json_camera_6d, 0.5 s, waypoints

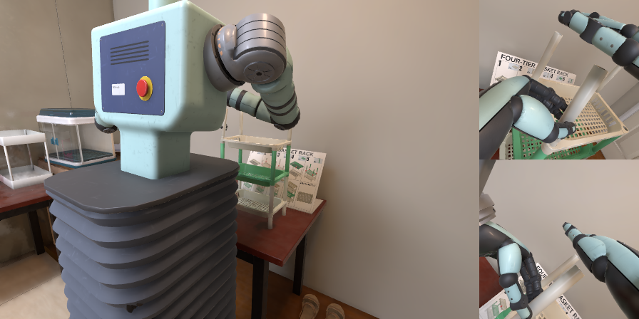R -70 -187 1001, 12 75 65, 26 -66 71, 24, tips 47 87 63, 22 118 84, 4 129 85. L -71 -139 1000, 72 44 -54, -61 2 -79, 12, tips 13 -25 104, 20 -50 106, 5 -50 105. Base. Camera 1109, 2 -97 -24
{"right": {"position": [-0.070, -0.187, 1.001], "rotation": [-0.957, -0.084, 0.279, 0.264, -0.655, 0.708], "gripper": 0.024, "thumb": [0.047, 0.087, 0.063], "index": [0.022, 0.118, 0.084], "middle": [0.004, 0.129, 0.085]}, "left": {"position": [-0.071, -0.139, 1.000], "rotation": [0.338, -0.897, -0.285, -0.607, 0.023, -0.794], "gripper": 0.012, "thumb": [0.013, -0.025, 0.104], "index": [0.020, -0.050, 0.106], "middle": [0.005, -0.050, 0.105]}, "base": [0.000, 0.000, 0.000]}

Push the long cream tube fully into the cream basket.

{"right": {"position": [-0.070, -0.172, 1.005], "rotation": [-0.959, -0.082, 0.272, 0.257, -0.655, 0.710], "gripper": 0.024, "thumb": [0.047, 0.087, 0.062], "index": [0.023, 0.121, 0.080], "middle": [0.004, 0.129, 0.085]}, "left": {"position": [-0.076, -0.135, 0.995], "rotation": [0.251, -0.886, -0.390, -0.617, 0.164, -0.770], "gripper": 0.000, "thumb": [0.015, -0.040, 0.100], "index": [0.018, -0.041, 0.103], "middle": [0.005, -0.044, 0.103]}, "base": [0.000, 0.000, 0.000]}
